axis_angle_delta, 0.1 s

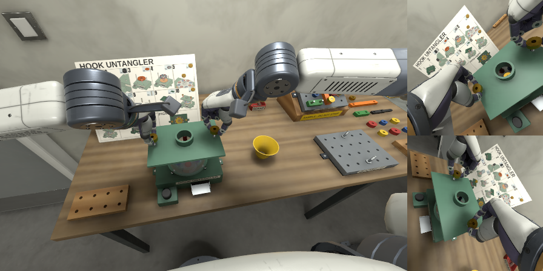R 440 -105 185, 0 0 -100, 70 71 0, 10, tips 17 29 124, 15 64 125, 6 45 62, -10 43 56, -22 42 51. L 442 71 185, 0 0 -100, -99 14 0, 11, tips 15 -29 124, 16 -64 125, 7 -45 63, -11 -43 56, -22 -42 51. Base. Head -10 49. Camera 127 -14 523, 65 -12 -75, -18 -98 0

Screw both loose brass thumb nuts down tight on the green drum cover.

right position: 0.0 0.0 -0.6; rotation: 0.26 -0.96 -0.03 0.1; gripper: 0.0; thumb: 0.1 1.6 -0.5; index: 0.3 -1.6 -0.5; middle: 0.0 0.0 0.0; ring: 0.0 0.0 0.0; little: 0.1 0.0 0.1
left position: 0.0 0.1 -0.6; gripper: 0.0; thumb: 0.3 -1.7 -0.5; index: 0.2 1.7 -0.6; middle: 0.0 0.0 0.0; ring: 0.0 0.0 0.0; little: 0.0 0.0 0.0
base: 0.0 0.0 0.0
head: -0.1 0.0
